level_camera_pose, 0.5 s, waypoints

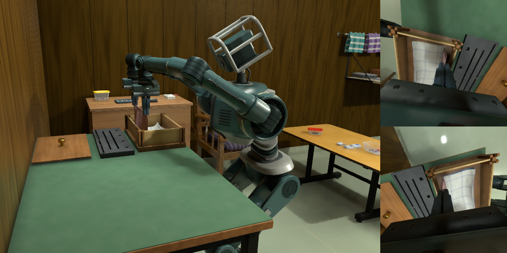R -267 298 1523, 0 100 0, 93 0 36, 2. L -185 299 1322, 0 100 0, -93 0 -36, 2. Base. Camera 458, 0 26 97, 100 -2 0
R433575631500600500593500536002 L454575581500600500407500464002 B500500500

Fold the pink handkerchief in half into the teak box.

R437578632500600500593499536004 L457578582501600500407500464005
